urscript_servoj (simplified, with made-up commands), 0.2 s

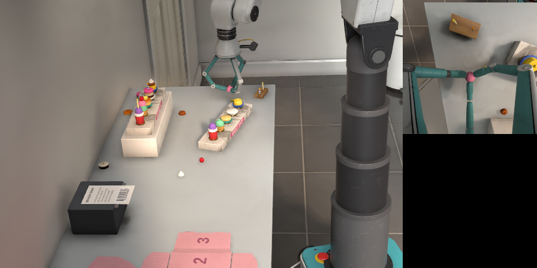R joints 27 86 -86 117 49 -43 4, 267 -476 3, 0 0 -100, 71 71 0, 18, tips 0 -15 167, 14 7 167, -14 8 167. Torso joints 491. Base. Camera 589 1445 964, -10 -87 -49, -99 15 -8
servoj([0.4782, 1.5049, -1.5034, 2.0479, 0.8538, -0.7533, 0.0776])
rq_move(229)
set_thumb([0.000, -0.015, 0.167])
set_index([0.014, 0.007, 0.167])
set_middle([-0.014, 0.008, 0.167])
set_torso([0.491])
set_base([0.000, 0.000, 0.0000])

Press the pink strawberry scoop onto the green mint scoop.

servoj([0.5172, 1.4714, -1.4584, 2.1861, 0.8274, -0.9219, 0.1667])
rq_move(250)
set_thumb([0.000, -0.012, 0.165])
set_index([0.011, 0.006, 0.166])
set_middle([-0.011, 0.006, 0.165])
set_base([0.000, 0.000, -0.0001])
